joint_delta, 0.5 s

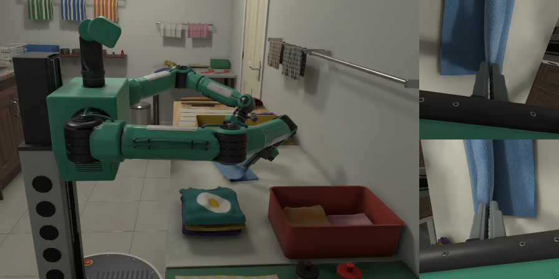R joints 90 9 -97 59 -51 98 -46, 600 22 61, -59 19 -79, 81 18 -56, 4. L joints 100 48 -110 89 -46 85 -39, 554 231 62, -45 -42 -79, -81 -17 55, 4. Torso joints 504. Base. Camera 315 -1192 610, 11 93 -34, 99 -10 3

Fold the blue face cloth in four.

R470447489381500545451500 L470463482421528523456501 B500500500
